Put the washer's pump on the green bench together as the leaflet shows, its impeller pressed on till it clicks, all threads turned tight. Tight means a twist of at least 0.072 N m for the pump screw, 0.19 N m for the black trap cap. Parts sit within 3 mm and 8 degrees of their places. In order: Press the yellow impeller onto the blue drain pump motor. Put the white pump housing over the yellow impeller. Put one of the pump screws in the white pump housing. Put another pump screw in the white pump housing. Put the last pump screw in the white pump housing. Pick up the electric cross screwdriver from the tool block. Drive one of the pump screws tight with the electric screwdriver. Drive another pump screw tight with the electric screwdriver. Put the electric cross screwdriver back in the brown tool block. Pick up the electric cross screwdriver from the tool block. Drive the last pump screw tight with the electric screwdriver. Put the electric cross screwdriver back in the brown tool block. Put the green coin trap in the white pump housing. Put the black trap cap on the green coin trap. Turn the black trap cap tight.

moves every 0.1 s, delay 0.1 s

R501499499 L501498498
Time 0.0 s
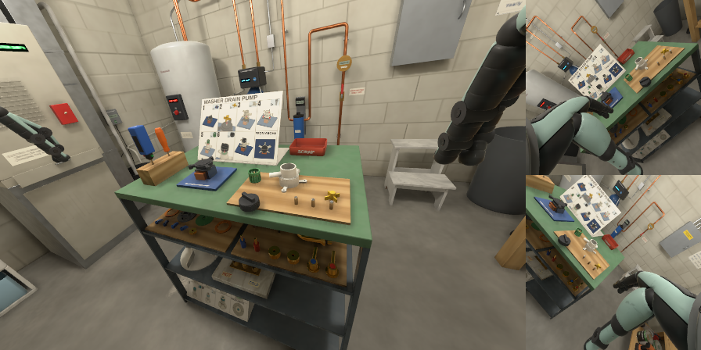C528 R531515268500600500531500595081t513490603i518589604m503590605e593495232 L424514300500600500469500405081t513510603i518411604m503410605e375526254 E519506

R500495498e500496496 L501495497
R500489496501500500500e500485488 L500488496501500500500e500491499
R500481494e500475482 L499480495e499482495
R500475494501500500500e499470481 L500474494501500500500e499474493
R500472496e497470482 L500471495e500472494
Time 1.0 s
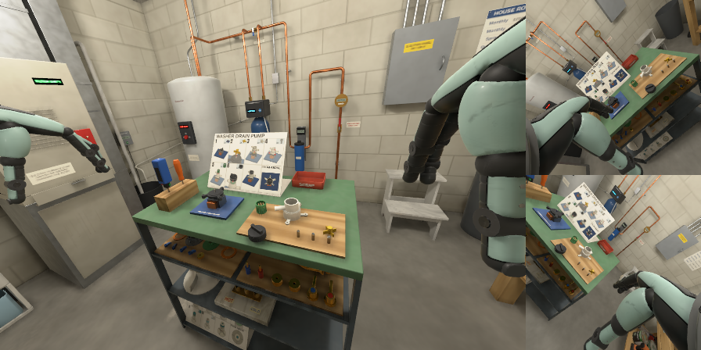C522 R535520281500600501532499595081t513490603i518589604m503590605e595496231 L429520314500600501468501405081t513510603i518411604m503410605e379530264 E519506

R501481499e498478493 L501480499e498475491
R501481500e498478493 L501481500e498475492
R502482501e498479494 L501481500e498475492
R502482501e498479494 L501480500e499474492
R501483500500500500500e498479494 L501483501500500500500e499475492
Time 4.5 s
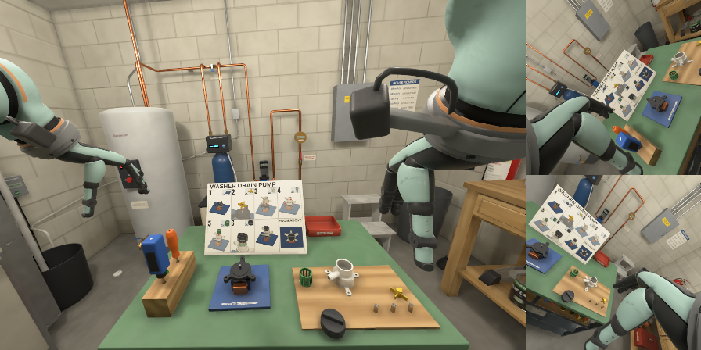C516 R541530295500600499533501595081t513490603i518589604m503590605e598500237 L434529329500600500467500405081t513510603i518411604m503410605e382532271 E519506

B513563470
B513561471
B512558473
B511554475
B510550476
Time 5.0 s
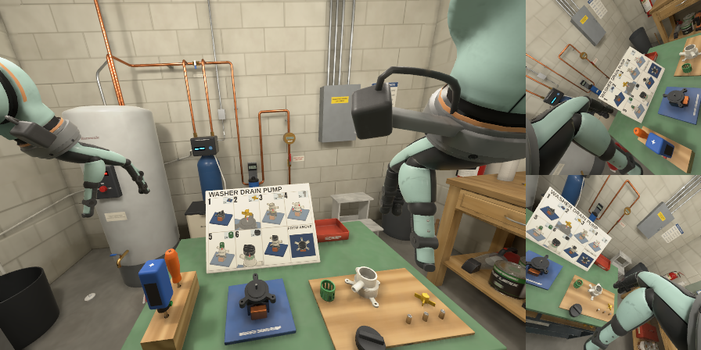C517 R541530295500600499533501595081t513490603i518589604m503590605e598500237 L434530329500600500467500405081t513510603i518411604m503410605e383532271 E519506

B509546478
B508541481
B507536483
B506531485
B505525488
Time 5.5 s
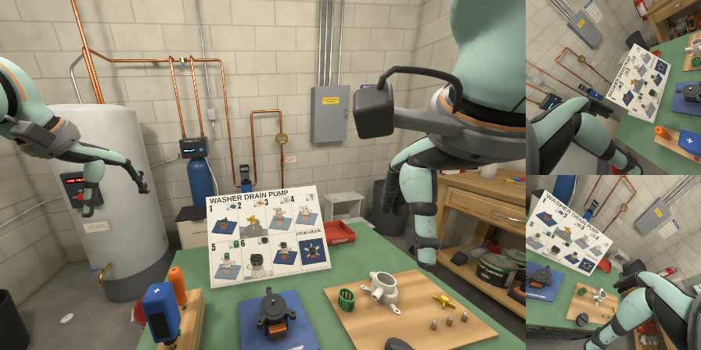C517 R541530295500600499533501595081t513490603i518589604m503590605e599500236 L435530329500600500467500406081t513510603i518411604m503410605e383532270 E519506

B503519491
B502513493
B502508496
hold
hold
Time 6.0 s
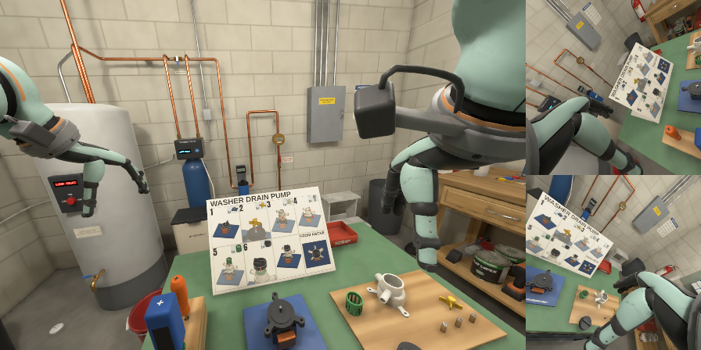C517 R541530295500600499533501595081t513490603i518589604m503590605e598500236 L435529328500600500467500406081t513510603i518411604m503410605e383532271 E519506

hold
hold
hold
hold
hold
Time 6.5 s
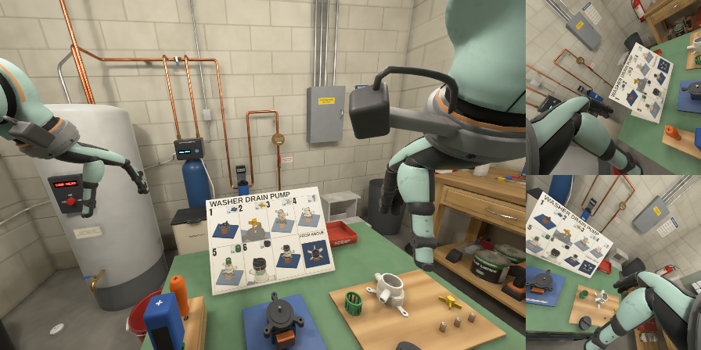C517 R540530295500600499533501595081t513490603i518589604m503590605e597500237 L434529329500600500467500406081t513510603i518411604m503410605e382532271 E519506

hold
E500501
E495514
E485541
E475570
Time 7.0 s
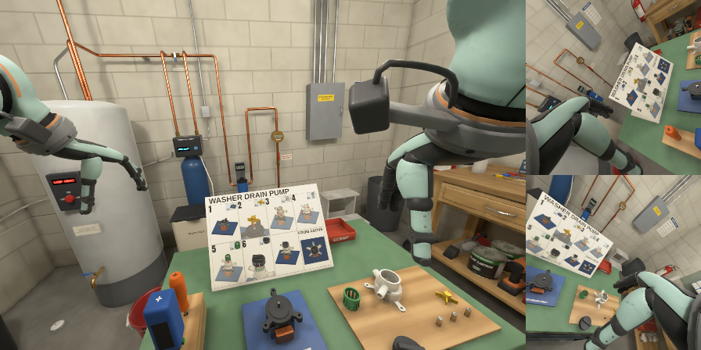C520 R539528296500600499530501595081t513490603i518589604m503590605e597498239 L432528327500600500469500405081t513510603i518411604m503410605e381531268 E518510

E469587
E470583
E479558
hold
hold
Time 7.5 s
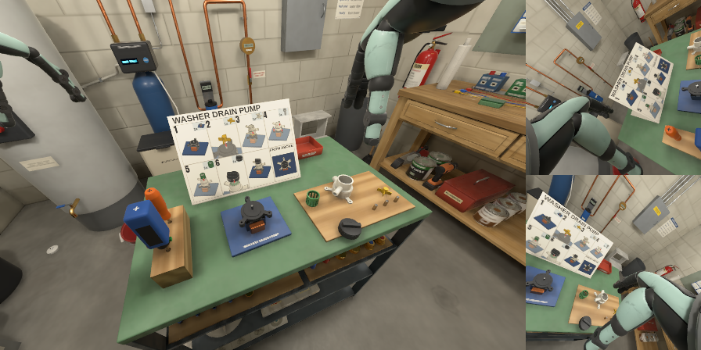C542 R530520303500600499518501598081t513490603i518589604m503590605e595490254 L420520320500600500482500402081t513510603i518411604m503410605e377523255 E510531

hold
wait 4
Rm500497500
Ri498500500m500480498
Ri496500500m500457483
Ri495500500m502453463
